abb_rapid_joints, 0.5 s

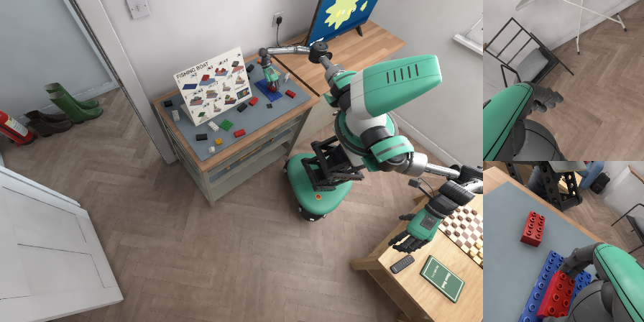R joints 110 95 -96 85 125 -109 -112, 345 -501 45, -8 3 -100, -32 95 5, 57, tips 16 10 125, 23 82 125, 6 83 125, -10 43 56, -22 42 51. L joints 95 145 -42 130 105 -83 33, 245 500 265, 0 1 -100, -77 -64 0, 96, tips 15 12 123, 21 -106 124, 4 -106 125, -13 -107 122, -28 -104 102. Torso joints 142. Base. Camera 865 476 1054, -16 -44 -88, -96 26 4
T_ROB_R: MoveAbsJ [109.5,94.8,-96.3,84.8,124.6,-108.9,-111.8], vmax, fine, tool0;
T_ROB_R: g_MoveTo 57.2;
T_ROB_R: Set_thumb [15.7,10.4,124.7];
T_ROB_R: Set_index [23.2,82.5,125.4];
T_ROB_R: Set_middle [6.0,82.7,125.1];
T_ROB_R: Set_ring [-9.8,42.7,56.0];
T_ROB_R: Set_little [-21.6,41.9,50.7];
T_ROB_L: MoveAbsJ [95.0,145.0,-42.1,130.4,104.7,-83.5,33.0], vmax, fine, tool0;
T_ROB_L: g_MoveTo 96.0;
T_ROB_L: Set_thumb [15.1,12.0,123.1];
T_ROB_L: Set_index [21.1,-105.7,124.2];
T_ROB_L: Set_middle [4.0,-106.3,125.3];
T_ROB_L: Set_ring [-12.5,-106.8,121.6];
T_ROB_L: Set_little [-28.1,-104.4,102.2];
Set_torso [142.4];
Set_base [0.0,0.0,0.0];

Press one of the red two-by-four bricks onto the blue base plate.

T_ROB_R: MoveAbsJ [109.4,99.0,-96.1,89.9,123.0,-104.2,-114.2], vmax, fine, tool0;
T_ROB_R: g_MoveTo 42.2;
T_ROB_R: Set_thumb [19.1,52.4,113.5];
T_ROB_R: Set_index [21.7,61.5,122.1];
T_ROB_R: Set_middle [5.8,62.0,120.1];
T_ROB_R: Set_ring [-9.9,42.8,55.8];
T_ROB_R: Set_little [-21.4,41.5,50.8];
T_ROB_L: MoveAbsJ [94.9,144.9,-41.9,130.4,104.8,-83.5,33.1], vmax, fine, tool0;
Set_base [-0.1,0.0,0.0];
